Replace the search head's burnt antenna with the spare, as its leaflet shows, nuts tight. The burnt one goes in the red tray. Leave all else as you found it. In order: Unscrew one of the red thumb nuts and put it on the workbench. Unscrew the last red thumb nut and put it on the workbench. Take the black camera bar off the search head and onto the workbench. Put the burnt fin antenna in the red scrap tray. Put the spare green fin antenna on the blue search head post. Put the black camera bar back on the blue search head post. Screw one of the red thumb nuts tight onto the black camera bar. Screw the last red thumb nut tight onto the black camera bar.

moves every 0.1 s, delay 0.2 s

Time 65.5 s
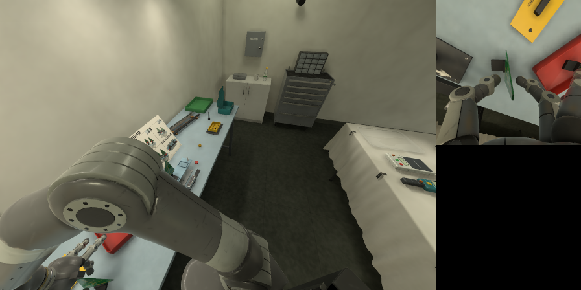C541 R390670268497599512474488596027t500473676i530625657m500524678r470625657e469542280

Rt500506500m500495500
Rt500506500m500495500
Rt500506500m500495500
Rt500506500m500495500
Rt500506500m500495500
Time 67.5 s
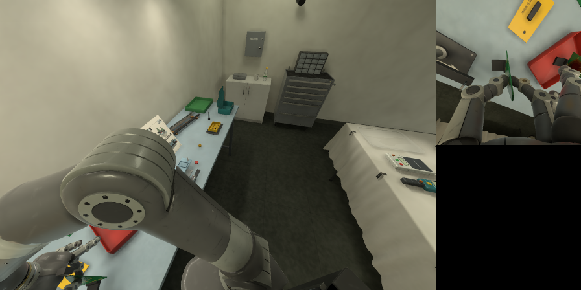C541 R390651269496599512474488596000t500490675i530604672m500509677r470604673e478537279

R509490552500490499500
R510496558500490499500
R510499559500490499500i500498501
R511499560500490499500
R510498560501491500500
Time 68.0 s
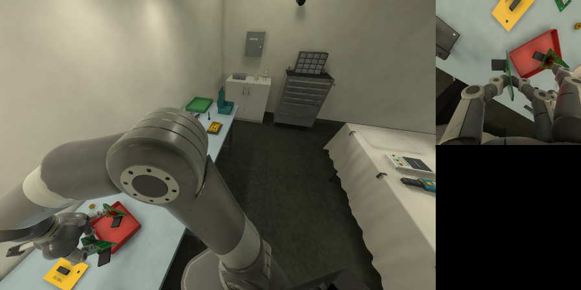C541 R394645297495599511456488589000t500490675i530596675m500510677r470602674e487533286

R511498559501491500500
R511498559500490500500
R510499559500490500500
R510499559501490500500e503504523
R511499559501490500500e502505525
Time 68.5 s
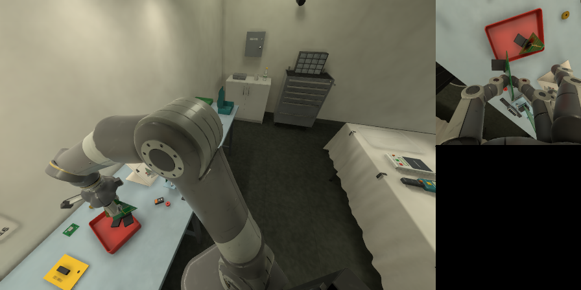C541 R400644330493599509440488579000t500490675i530595676m500510677r470602674e490534294

R511498560500490500500e500507523
R510498559500490500500
R510498559501491500500
R511499559501491500500
R511499559500490500500
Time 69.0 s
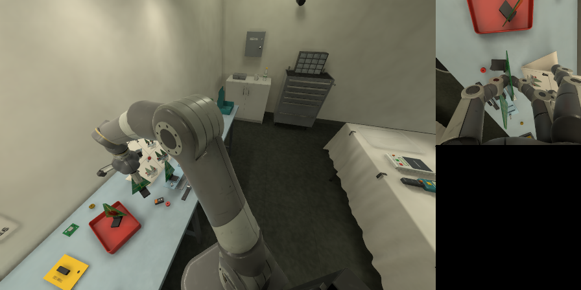C541 R406643363492599508426488566000t500490675i530595676m500510677r470602674e490538309

R510499559500490500500
R511499558501490500500
R513499555501490500500
R517499548501491501500
R522500540501491501500
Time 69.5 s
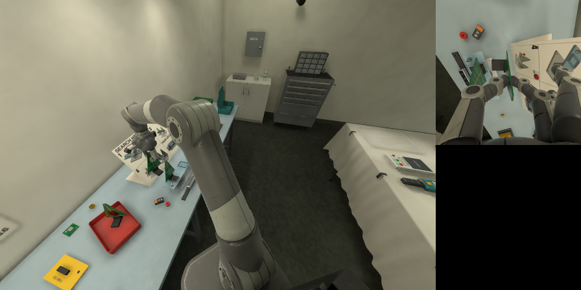C541 R412643396491599506414489550000t500490675i530595676m500510677r470602674e488548326

R528501530501491500500
R533502522501492500500
R539503512500492500500
R543503504500492500500
R538503498500494500500
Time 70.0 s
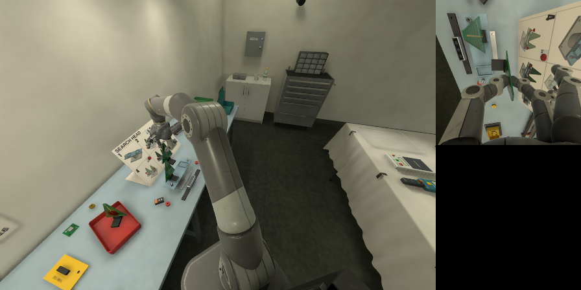C541 R431644411489599504406488533000t500490675i530595676m500510677r470602674e496550333

R529502495500496500500
R515501496
R505500499500500499500
R500500500
hold
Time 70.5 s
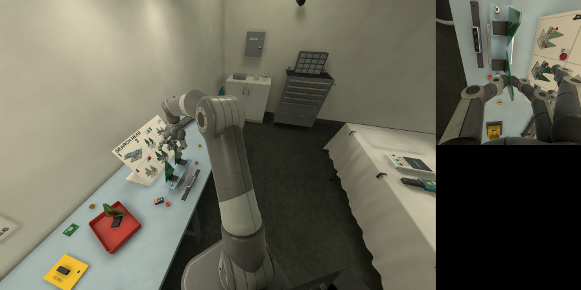C541 R441645410488599504405488528000t500490675i530595676m500510677r470602674e503546330

hold
R507506509495499508500
R512512518491499515500
R513514517493500512500
R506512507
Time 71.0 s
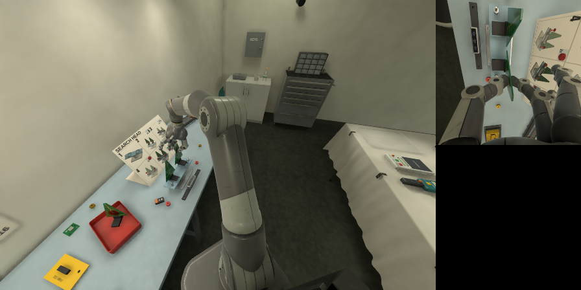C541 R444648414478598497406480528000t500490675i530595676m500510677r470602674e508549336

R502507500500500502500
R505503502500500500500
R503502502502501496500
R493503497505501492500
R486505492506500490500
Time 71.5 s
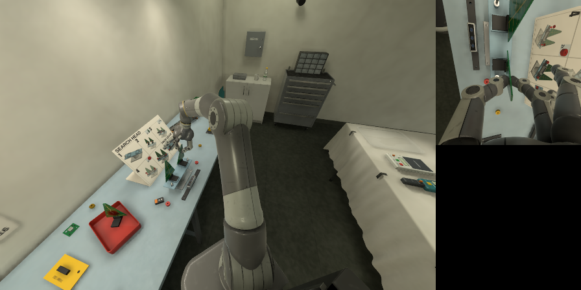C541 R445652416477597497407479529000t500490675i530595676m500510677r470602674e509551338

R487506493505500489500
R492505496503500493500
R495503498502500498500
hold
R501501499
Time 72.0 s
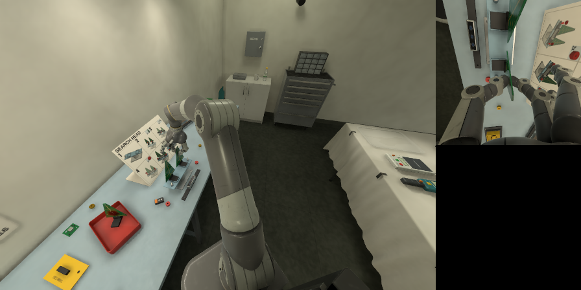C541 R441654414489599504405488528000t500491675i530595676m500510677r470602674e501550335

hold
hold
Rt500513494m500479489r500505497
Rt500504498m500492497r500502499
Rt500499500m500501500r500501500
Rt500498500m500502500r500499500
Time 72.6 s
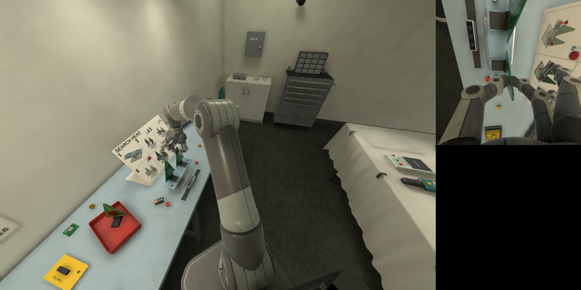C541 R441654413489599504405488528000t500490675i530595676m500510677r470602674e501550335

Rt500497500m500502500
Rt500496500m500503500r500497502
Rt500486500i500515492m500512500r500510494
Rt500481500i500517491m500517500r500515490
Ri500519488m500513500r500515489
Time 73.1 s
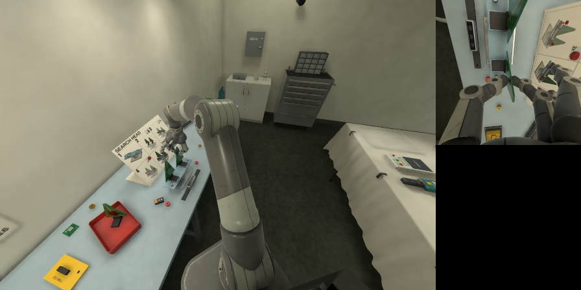C541 R441654413489599504405488528005t500486675i530595676m500514678r470602674e501550335

Ri500516489r500508494
Rt500496500i500512490r500505496
Ri500508494r500505496
Rr500505496
Rr500505496
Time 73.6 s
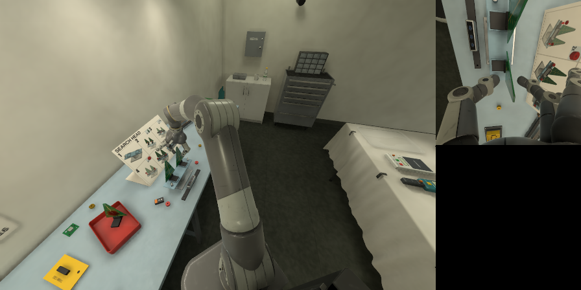C541 R441654413489599504405488528037t500469675i530621660m500529678r470615665e501550335

R500497500i500504496r500505496
R500483500r500505495
R500467500500501500500r500505496
R501454499499505500500i500505496r500505496
R505451496496511500500t500495500m500505500
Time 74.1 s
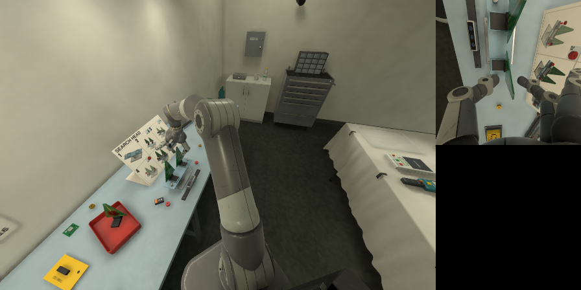C541 R441649413489599504405488528037t500469675i530621660m500529678r470620661e502548332

R520473484493525502500t500487500i500503497m500513500r500503497
R536500471490537505500t500496500m500504500
R545512463489542507500t500491500m500508500
R545516462490543508500t500486500m500513500
R539523466491542509500t500477500m500522500
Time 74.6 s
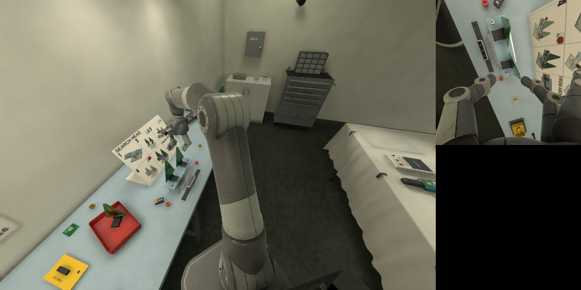C541 R452636404484599499427489568053t500461676i530625657m500537678r470625657e509538319

R532531473493539509500t500476500m500523500
R520543484496535509500
R508554493498532509500t500491500
R501560498499530509500
R501560500499528508500e506511528
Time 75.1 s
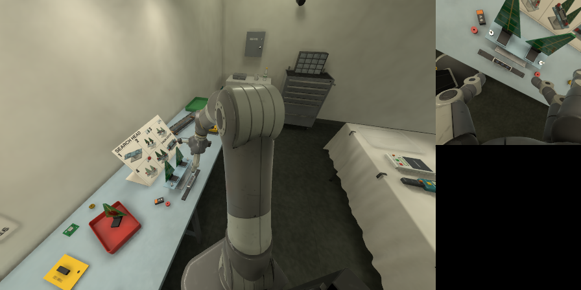C540 R468654390467594506496493600105t500435676i530625657m500563678r470625657e516533310

R502549499500523506500
R501535499501517505500
R499518499501509503500
hold
hold
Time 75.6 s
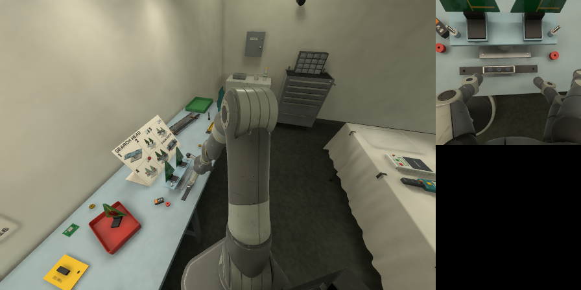C541 R469680389461590520540497591108t500434676i530625657m500565678r470625657e520538322

R499500500
hold
hold
R488501495t500501500m500499500
R477503491
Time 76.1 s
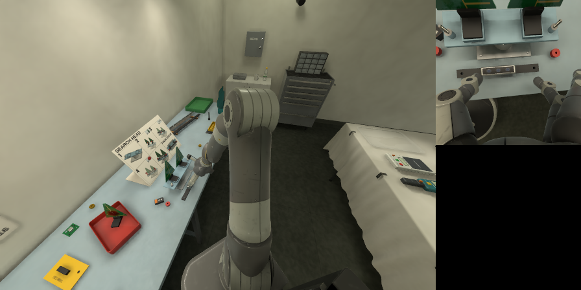C541 R469681390461590521541497591108t500434676i530625657m500565678r470625657e520539322

R481511492
R490519496
R497521499500500500500
R500518500
R500510499
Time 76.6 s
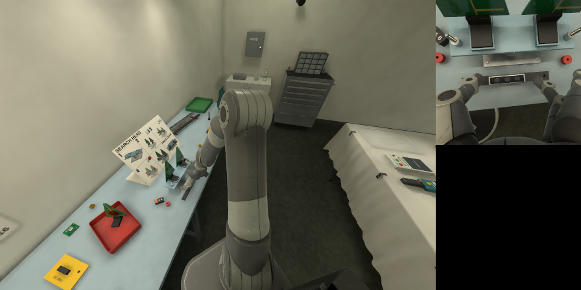C541 R461687387461590520541497591106t500435676i530625657m500564678r470625657e518542328

R500503500
hold
Rt500503500m500496500
Rt500511500m500488500
Rm500488500
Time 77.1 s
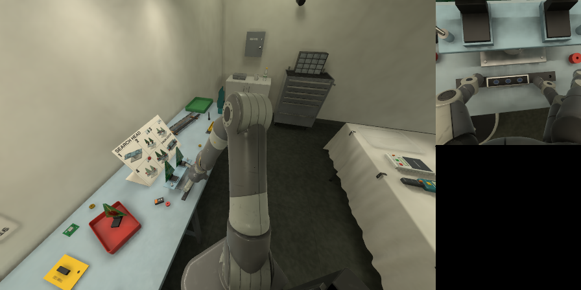C541 R461690386461590520541497591103t500435676i530625657m500562678r470625657e520544331

Rt500510500m500489500
Rt500507500m500500499
Rt500501500m500501500
Rt500498500i500498502m500494500r500498502
Rt500501500i500493506m500486499r500493506
Rt500506501i500493506m500483499r500493506
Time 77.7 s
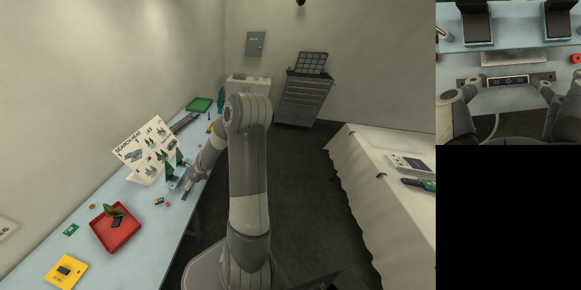C541 R461690387461590520541497591089t500442676i530625657m500554678r470625657e520544331

Rt500508500i500492506m500486499r500492506
Rt500513500i500492506m500485499r500492506
Ri500492506r500492506
Rt500512500i500492505r500492505
R500499500t500510500i500492505r500492505
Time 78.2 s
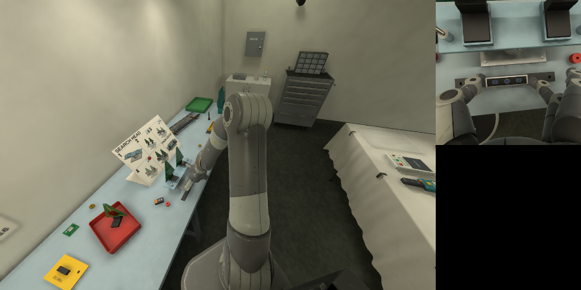C541 R461690386461590520541498591086t500442676i530614665m500550678r470614665e520544331

R500490501i500492505m500484499r500492505
R500478501t500511499i500492505m500484498r500492505
R499465500i500492504r500492504
R496458502
R486461511501500499500
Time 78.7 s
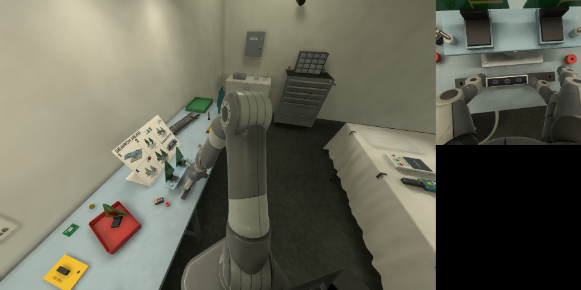C541 R461684387461590520541497591085t500442676i530602673m500551678r470602673e516539322

R476468519t500510500i500496501r500496501
R474477520
R479483516
R489490508
hold
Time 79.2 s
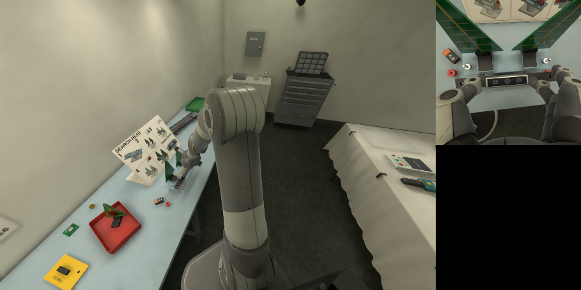C541 R452666394462590521541496591086t500442676i530594676m500550678r470594676e508536314

hold
hold
hold
hold
hold
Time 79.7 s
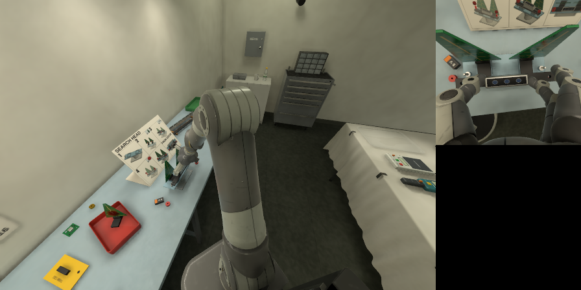C541 R450665395462590521541496591086t500441676i530594676m500550678r470594676e507536314

R492500503500500499500
R485501506499499498500
R486504505499499498500
R492505503500500498500
R498506501500500499500
R500508500
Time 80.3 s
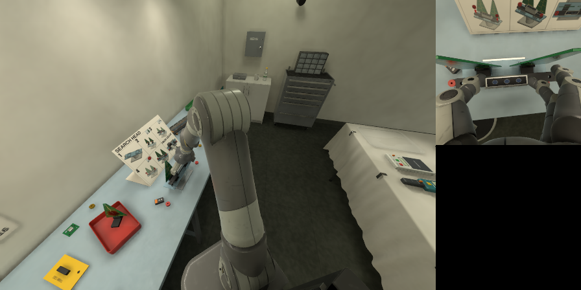C541 R445666397464591520540496592086t500441676i530594676m500550678r470594676e503538317

R500510501
R500510500
R500507500
hold
hold
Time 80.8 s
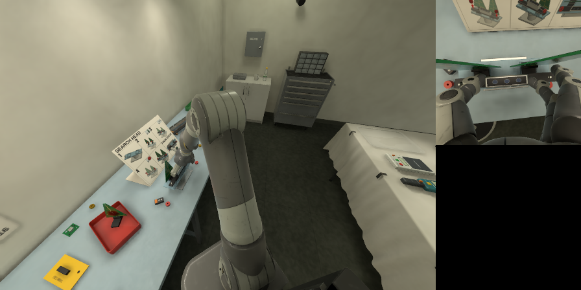C541 R444671397464591519540496592086t500441676i530594676m500550678r470594676e502540320

Rt500506500m500492499
Rt500499500m500499500
Rt500498500m500501500
Rt500497501m500503500
Rt500496501m500504500
Rt500489501i500509496m500512500r500509496
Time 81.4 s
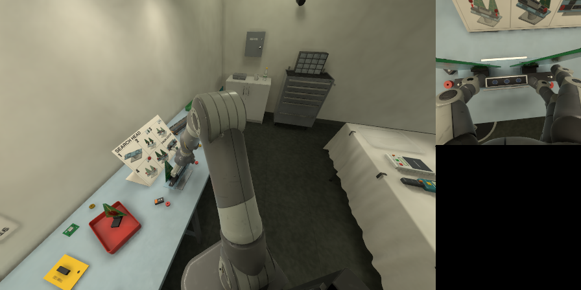C541 R444671398464591519540497592089t500440676i530594676m500551678r470594676e502540320

Rt500482500i500519490m500518500r500519490
Rt500478499i500518490r500518490
Rt500478498i500516490m500508500r500516490
Rt500483497i500512491r500512491
Rt500489497i500510492r500510492
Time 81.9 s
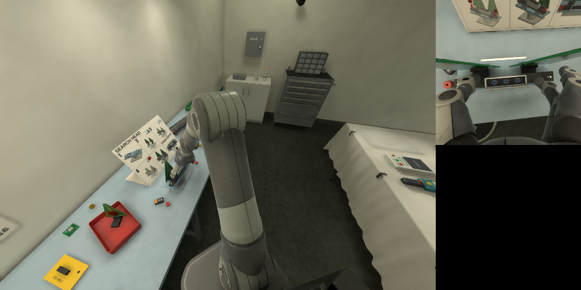C541 R444671398464591519540497592125t500421676i530612667m500569678r470612667e502540320

Rt500504500
R501493500t500509502i500504497r500504497
R501482500t500512502
R503481492500503500500t500513501m500492500
R506491478499508500500t500513500m500489500
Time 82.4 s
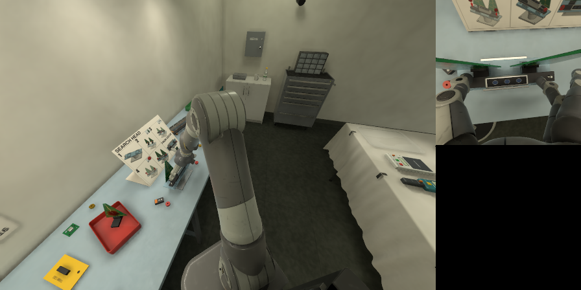C541 R445669397464591520540496592132t500416675i530625657m500571678r470625657e503538318

R502499466499512501500t500510500m500489500
R494503458500514501500t500508500m500488500
R489505456500514500500t500507500m500488500
R490505462499512500500t500508500m500488500
R492504469499510501500t500509500m500488500
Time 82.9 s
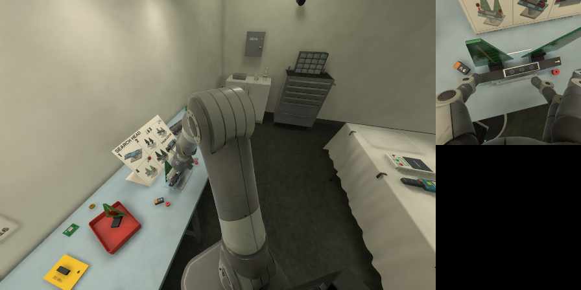C541 R444666381468591526557497582101t500431676i530625657m500556678r470625657e502532302

R493503472499508501500t500510500m500488500
R493503472499508500500t500510500m500488500
R493504475500508500500t500510500m500488500e495498485
R493506479500507500500t500510500m500495500e494500488
R494506481499507500500t500511500m500494500e491501487
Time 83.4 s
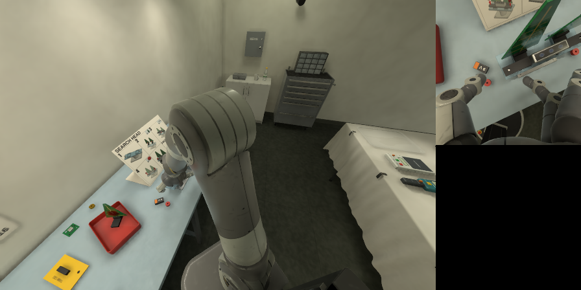C540 R440668363472591531572498569067t500445676i530625657m500536678r470625657e500530292

R494506479499507500500t500512500e490500486
R493510480500508500500t500512500e484502486
R490521483500510501500t500512500e469508487
R488530485500512501500t500502499m500497499e457514487
R490530492500510500500t500504499i500498501m500492498r500498501
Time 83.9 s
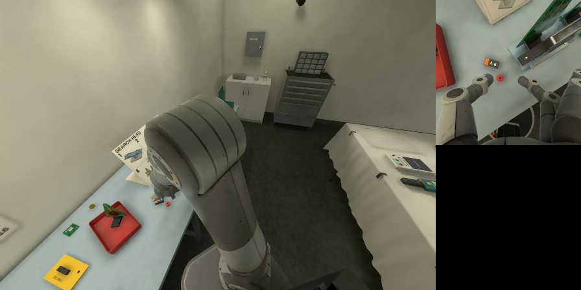C541 R436673353476591534581499559047t500459676i530625657m500530678r470625657e490532284

R493526498500507500500i500500499m500499500r500500499
R498515501500504501500t500506499i500499500m500496499r500499500
R500505501t500503500i500502498m500504501r500502498
Rt500501500i500501500m500501500r500501500
Rt500502501i500501499m500504501r500501499
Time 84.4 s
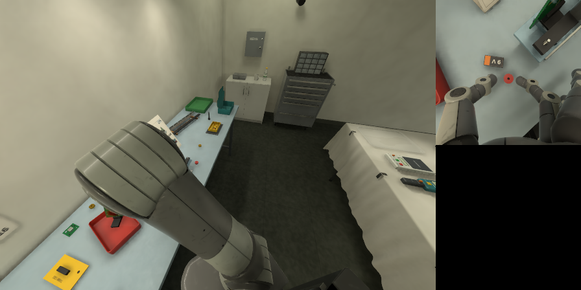C541 R433685350480591537588500547037t500466675i530623658m500525677r470623658e476538283

hold
Rt500502500
R500501500
R500508501i500503497r500503497
R500515502i500503497r500503497
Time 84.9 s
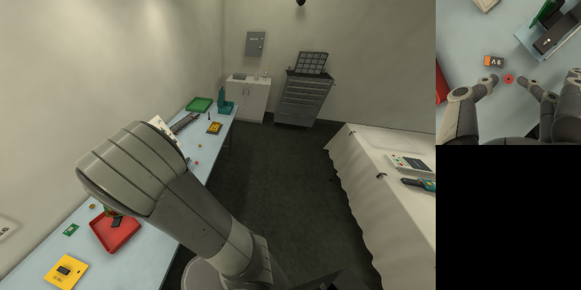C541 R432686350480591537588500547038t500468676i530619662m500529678r470619662e475538283

R501517502i500503497r500503497
R501514501i500506494r500503497
R501508500r500503497
hold
Rr500505496
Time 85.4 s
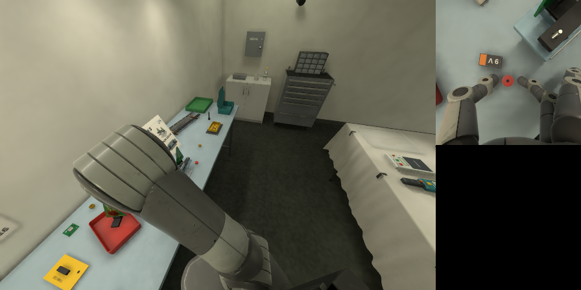C541 R433693351480591537588500547037t500469675i530618663m500529678r470616664e470542287

Rt500503500m500496500r500509492
Rt500510500m500489500
Rt500503499i500505496m500494498r500505495
Rt500509498i500501499m500487496r500500499
Rt500512497i500496503m500483494r500496503
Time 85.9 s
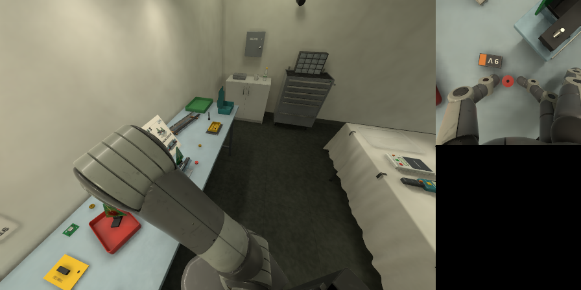C541 R432693351480591537588501547028t500473676i530619662m500523678r470620661e470542287

R501501500i500493506m500486495r500495504
Ri500494505m500488496r500496503
Rt500511497i500496503r500497502
Ri500496503r500497502
R501500500t500509497m500489496r500497502
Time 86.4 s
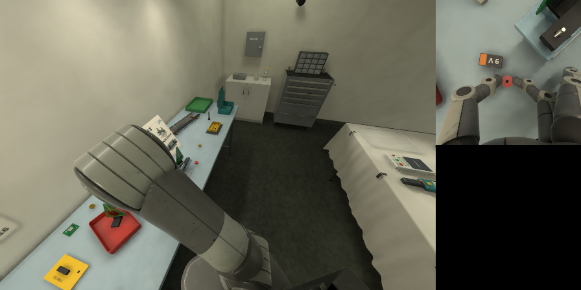C541 R432693351480591537588501547019t500476675i530612668m500518676r470611668e470542287

R501491499500498500500t500507498i500498501m500491497
R503481499500495500500t500506498m500492498
R507472500500491500500t500504499m500495499
R509469500500488500500t500503499i500498501m500496499r500503498
R509473502500489500500m500495498
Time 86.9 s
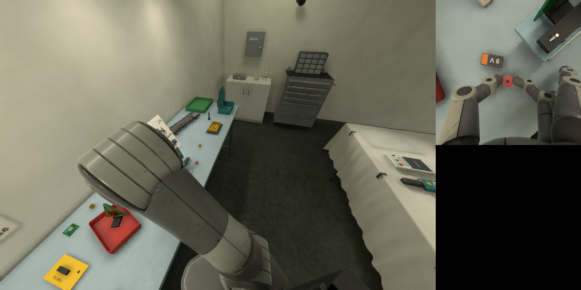C541 R434687351478591536585500552019t500476675i530607670m500519677r470606672e479537286

R507483505500491500500t500504499i500497502m500493498
R505491507499493500500i500497502
R504494508499494500500i500498501m500494498
R505494508500494500500
R505494507500494500500
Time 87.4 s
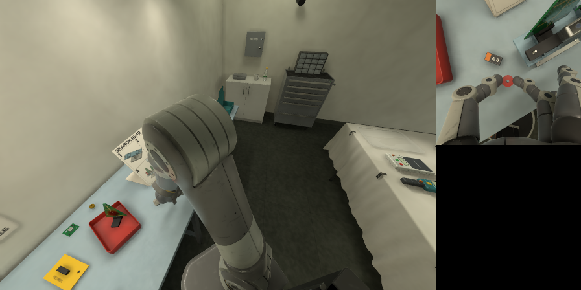C541 R437676353472591532575500566020t500476675i530604672m500519677r470607671e497531293

R504494507500495500500i500499500r500503498
R504494508499495500500t500503499m500497499r500504497e513499508
R504495508499494500500t500502500i500501499m500498500r500506496
R505495509500493500500i500504497r500507495
R506495511500493500500i500506496m500497499r500507495
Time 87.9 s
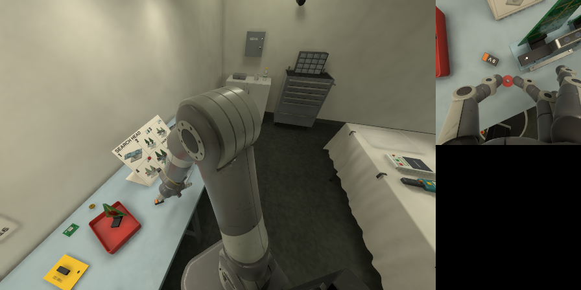C541 R440673357469591528567500574020t500476675i530602673m500519677r470608670e505530298

R505494511500493500500t500503499i500505497m500496498r500505496
R505495511500493500500m500495498
R505495512500493501500t500504499i500501500m500495499r500501499e511501508
R506495512499493501500i500498501m500494499r500501499e510501507
R506495511499493500500i500496502r500501499e510501507
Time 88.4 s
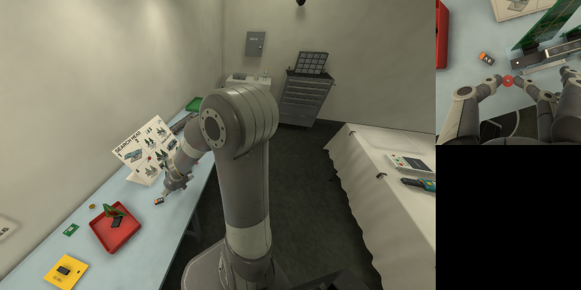C541 R443670363465591524556499583020t500476676i530609669m500519677r470613667e512531303

R500494513500492500500t500505499i500496502m500493498e509503511
R494495514500489500500i500496502r500502498
R494497511500492500500i500496502r500502498
R497499504500497500500
Rt500504499m500495498
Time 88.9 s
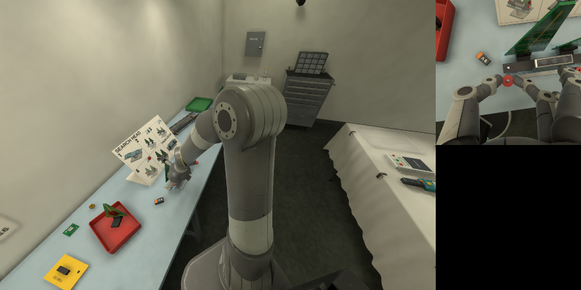C541 R443667370462591517542500591020t500476676i530604672m500519678r470608670e516532309

Rt500503499i500503499m500496499r500507495
Ri500505497r500509494
Ri500506497r500510493
Ri500505497
hold
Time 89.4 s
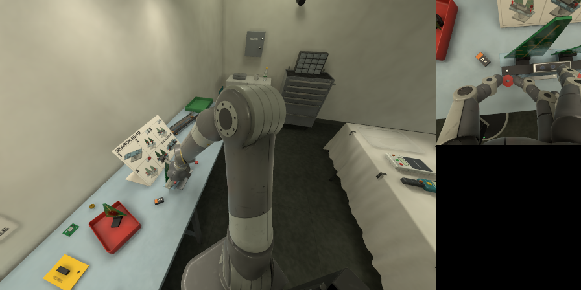C541 R442667370462591517541500591020t500476676i530605671m500520678r470610669e516533309

hold
R492501503
R484502505
R486504504
R493506502
